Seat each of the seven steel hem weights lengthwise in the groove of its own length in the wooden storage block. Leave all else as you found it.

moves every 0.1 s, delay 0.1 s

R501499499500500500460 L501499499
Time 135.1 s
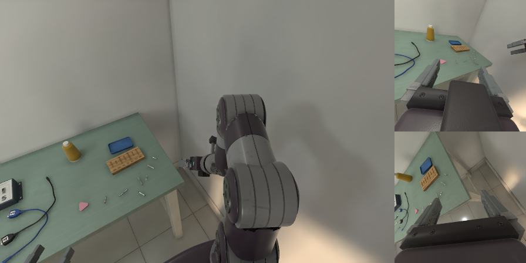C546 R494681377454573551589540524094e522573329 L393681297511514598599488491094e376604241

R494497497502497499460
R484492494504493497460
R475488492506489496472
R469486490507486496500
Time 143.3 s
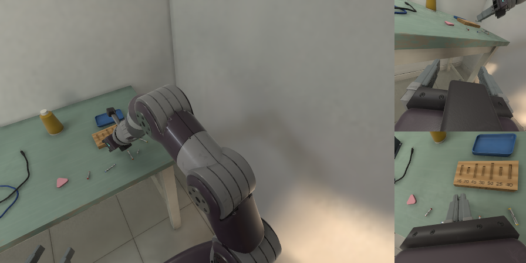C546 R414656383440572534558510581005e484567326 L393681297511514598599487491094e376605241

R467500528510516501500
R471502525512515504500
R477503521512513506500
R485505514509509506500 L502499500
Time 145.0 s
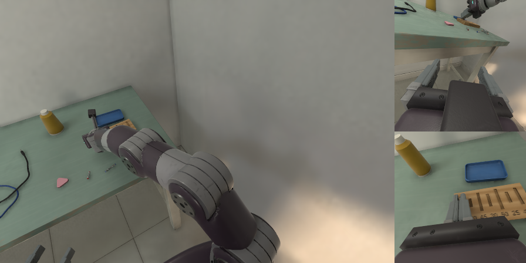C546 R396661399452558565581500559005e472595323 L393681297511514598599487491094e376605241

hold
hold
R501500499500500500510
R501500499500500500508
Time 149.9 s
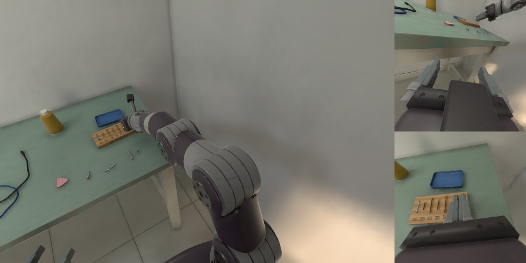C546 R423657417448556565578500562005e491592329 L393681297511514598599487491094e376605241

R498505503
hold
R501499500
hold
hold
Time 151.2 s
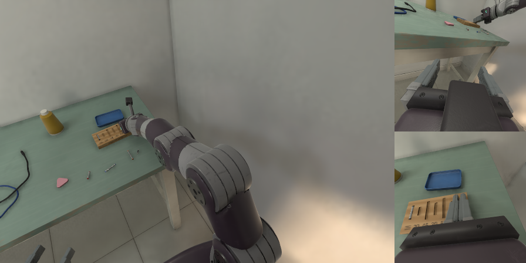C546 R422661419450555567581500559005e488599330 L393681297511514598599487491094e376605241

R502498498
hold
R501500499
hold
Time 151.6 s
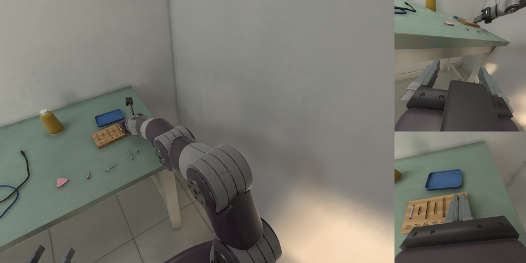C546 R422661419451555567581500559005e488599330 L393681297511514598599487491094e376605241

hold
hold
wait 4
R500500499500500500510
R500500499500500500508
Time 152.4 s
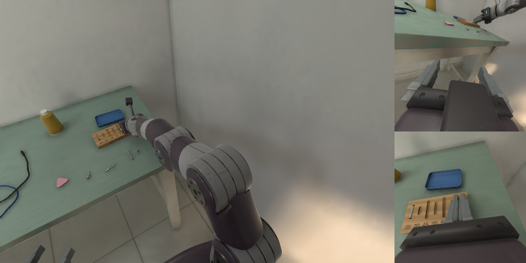C546 R422661419451555567581500559009e488599330 L393681297511514598599487491094e376605241

R501500500
hold
R506495499500499500500
R513486496500495500500
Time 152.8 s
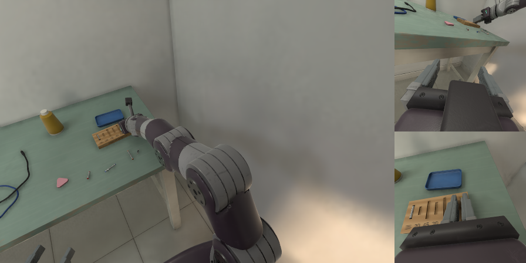C546 R422661419451555567581500559013e488599330 L393681297511514598599487491094e376605241

R523481493500490500500
R533485489500484500500
R540492487499480500500
R543499487499480500500
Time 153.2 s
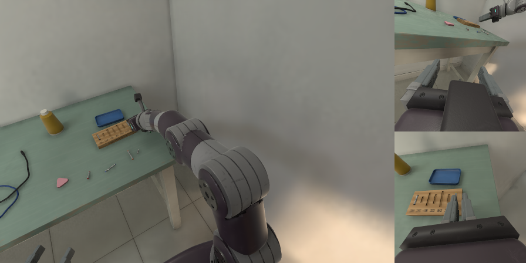C546 R433656415440555558570499572013e496591329 L393681297511514598599487491094e376605241

R540504487499481500500
R537508487500482500500
R530510490500485500500
R519511494499490501500
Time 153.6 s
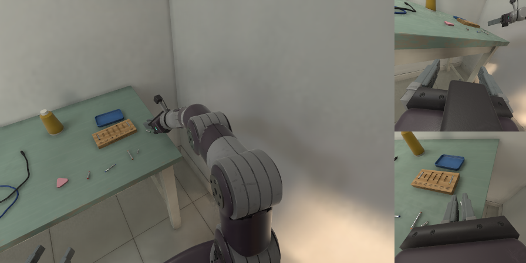C546 R449658410427555541549499587013e508587331 L393681297511514598599487491094e376605241

R510508497
R504503499500498500500
R501499499
hold
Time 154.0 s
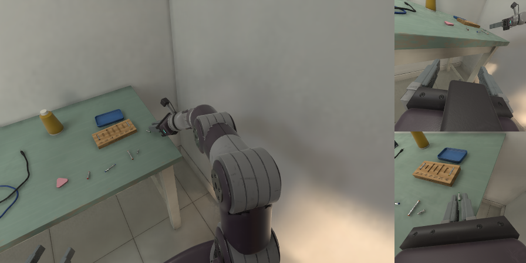C546 R452661409425555536543500590013e511590334 L393681297511514598599487491094e376605241

hold
R491506501500501500504
R482512503
R483512504
R490508503
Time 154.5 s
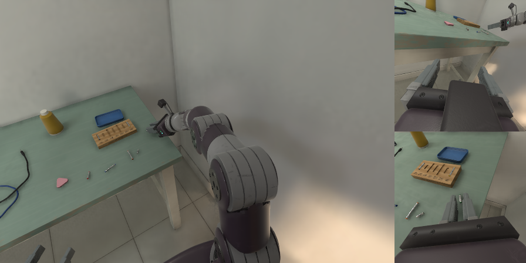C546 R448663410425555536543500590017e508592335 L393681297511514598599487491094e376605241

R496504501
hold
hold
hold
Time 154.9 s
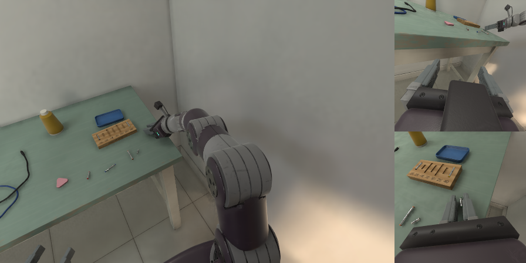C546 R445666411425555536543500590017e507594336 L393681297511514598599487491094e376605241

R501499500500500500483
hold
hold
hold
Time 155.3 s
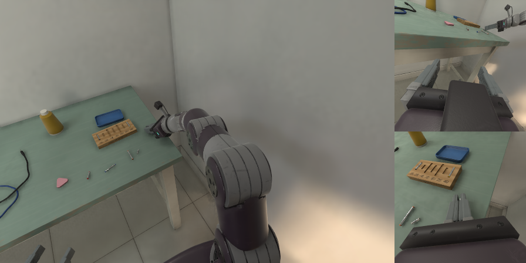C546 R445666411425555536543500590005e507594336 L393681297511514598599487491094e376605241

R500497499
R496487500500502500500
R489476501500506500500
R478474503500512500500
R468479505500517500500
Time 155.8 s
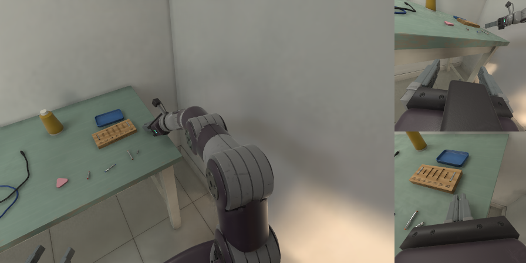C546 R443661411426555539547500588005e506591334 L393681297511514598599487491094e376605241

R463487506500519500500
R463494506501520500500
R466501505501520500500
R470506503500518500500
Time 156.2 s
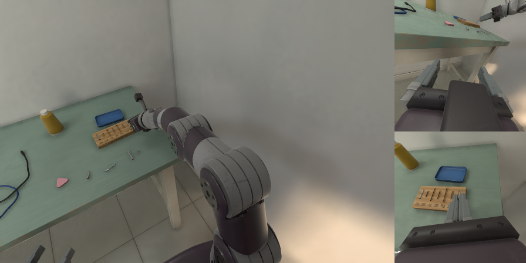C546 R429655414438555556568500574005e496589329 L393681297511514598599487491094e376605241

R479508502500512500500
R488508501501507500500
R496506500
R500502500
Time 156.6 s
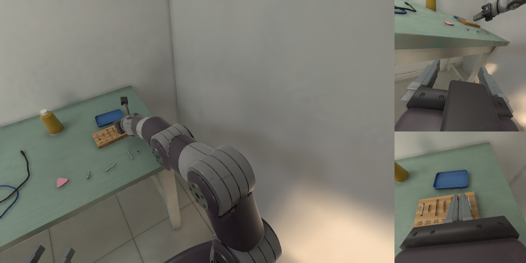C546 R419659415450555567580500560005e487596328 L393682297511514598599487491094e376605241

hold
hold
hold
R501502499
R502504499
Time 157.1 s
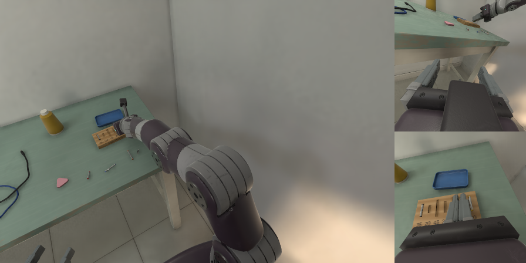C546 R419659415450555567581500559005e487598327 L393681297511514598599487491094e376605241

R502504500
R501503500
hold
hold
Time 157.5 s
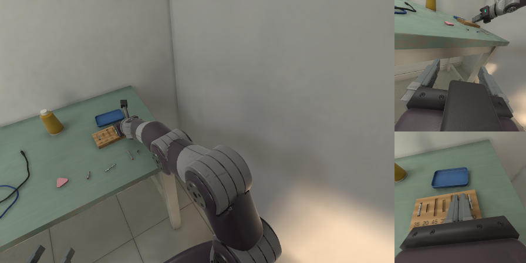C546 R419661415451555567581500559005e487599327 L393681297511514598599487491094e376605241

hold
R502499500500501500510
R502499500500501500508
R501499499
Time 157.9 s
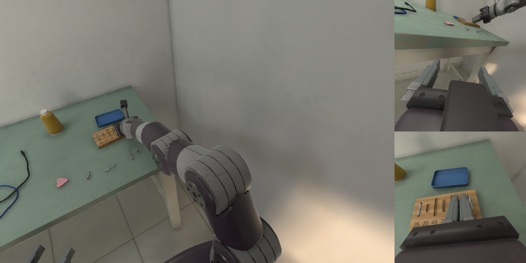C546 R419661415451555567581500559015e487600327 L393681297511514598599487491094e376605241

hold
R501495496500496500500
R501488491500490500500
R501485486500485500500
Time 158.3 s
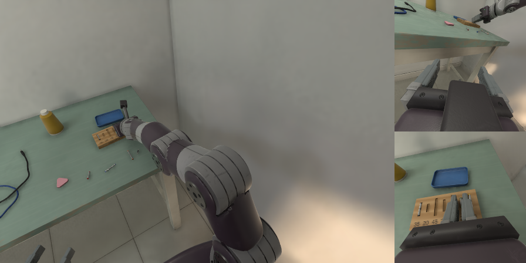C546 R419661414450555567580500560013e487599327 L393682297511514598599487491094e376605241

R501489483499482500500
R501493481499480500500
R502495481499479500500
R502496481500479500500
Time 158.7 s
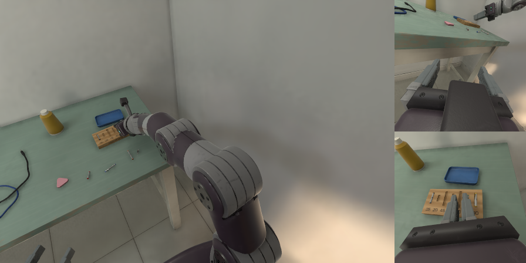C546 R418656407434556550560500580013e492589329 L393681297511514598599487491094e376605241

R501496481500479501500
R501498481499479500500
R501498480499479500500
R502499481499479500500
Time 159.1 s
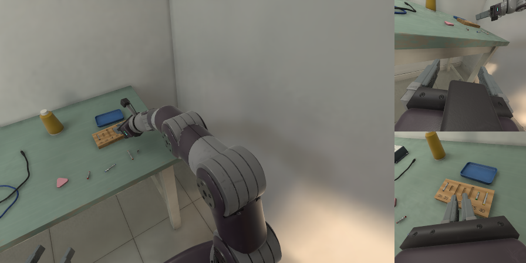C546 R419655399422556529535500594013e495587332 L393681297511514598599487491094e376605241

R502499480500479500500
R502499480500479500500
R501500480499479501500
R502500481499480501500
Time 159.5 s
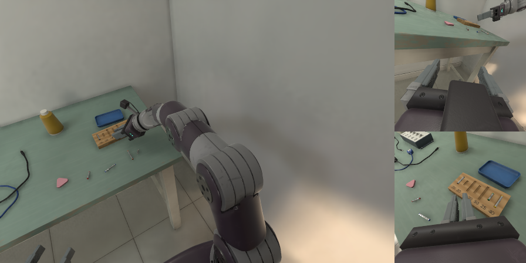C546 R419655391417556505506499600013e496589336 L393681297511514598599487491094e376605241

R502500481500480500500
R502500481500480500500
R502501481500479500500
R502502480499479500500
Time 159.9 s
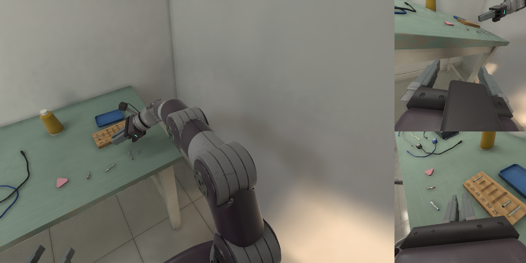C546 R419656383419556482478500597013e495593340 L393681297511514598599487491094e376605241

R502502480499479500500
R502502481500480500500
R502502481500480501500
R502503480500480501500
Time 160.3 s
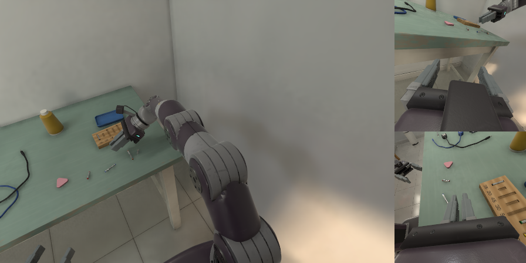C546 R420657376429557459450500587013e491599344 L393681297511514598599487491094e376605241

R503504481500480500500
R503506483500481500500
R502508485499484500500
R502507489499490500500
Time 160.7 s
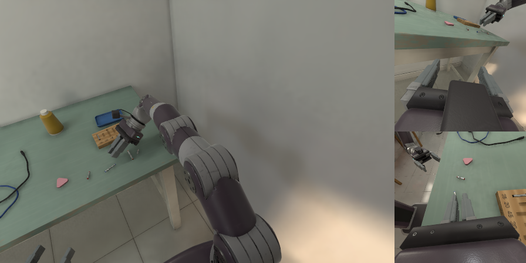C546 R421659369441557443430500572013e488605346 L393681297511514598599487491094e376605241

R502503495500496501500
hold
R501499499500500500500
hold
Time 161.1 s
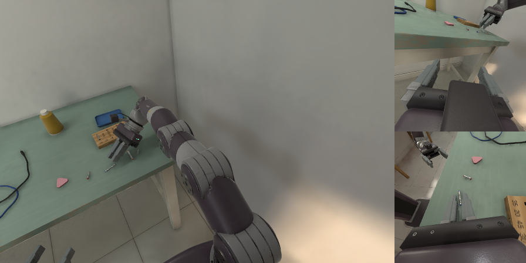C546 R421661367446556437424500565013e486610346 L393681297511514598599487491094e376605241

hold
R497505491500500500504
R492511484
R492511484
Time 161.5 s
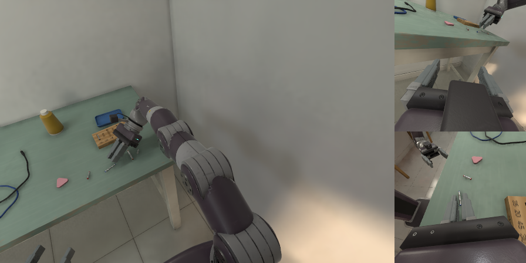C546 R420662365446556437424500565017e486609346 L393681297511514598599487491094e376605241

R494508490
R497504495
hold
hold
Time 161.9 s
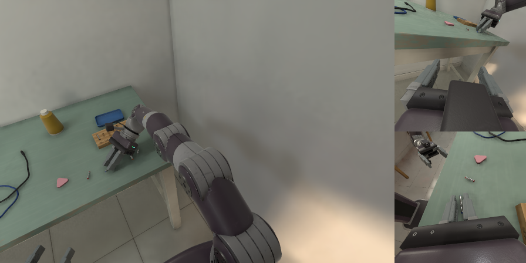C546 R417666361447556437424500565017e484610344 L393681297511514598599487491094e376605241

hold
hold
R501499499500500500483
hold
hold
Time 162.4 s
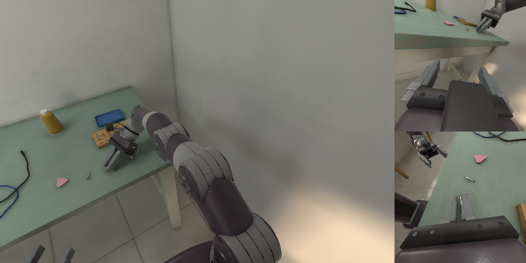C546 R417666361447556437424500565005e484610344 L393681297511514598599487491094e376605241

R502499500
R501494502500502500500
R499485506500507500500
R497481510500512500500
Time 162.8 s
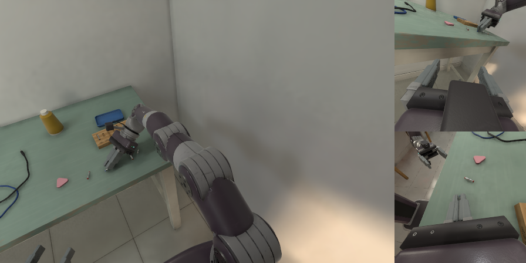C546 R417663362444556439427500568005e485607343 L393681297511514598599487491094e376605241

R497483513500516500500
R496488515500518500500
R496491516501519500500
R496492517501519500500
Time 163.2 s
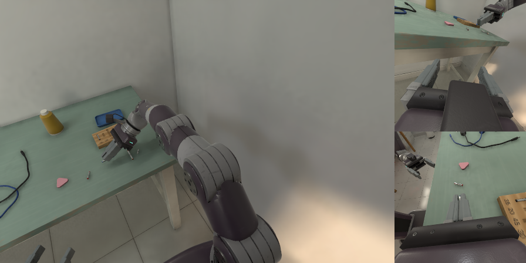C546 R415659367432556452443501582005e487600342 L393681297511514598599487491094e376605241

R496493516501519500500
R496495516500519500500
R496496516500519500500
R497496516500519500500
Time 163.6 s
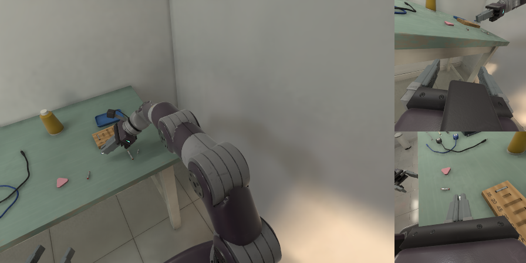C546 R413656374422556473468500595005e490593338 L393681297511514598599487491094e376605241

R497496515501519500500
R496497515501518500500
R496498516500519500500
R496498517500519500500
